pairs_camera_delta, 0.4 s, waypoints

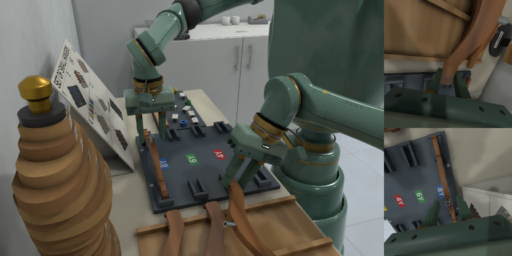R -100 19 755, 0 88 48, -96 13 -25, 40. L 88 114 633, -44 84 32, -85 -28 -44, 29. Base. Camera 487, 0 -87 -49

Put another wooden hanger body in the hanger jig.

R: position x=+20 y=-32 z=-38 rotation rx=+0.1 ry=+0.0 rz=-0.2 | L: position x=-41 y=-18 z=-6 rotation rx=-7.7 ry=-13.6 rz=+24.4 grip=-9 | base forward=+0 left=+0 turn_left=+0.0
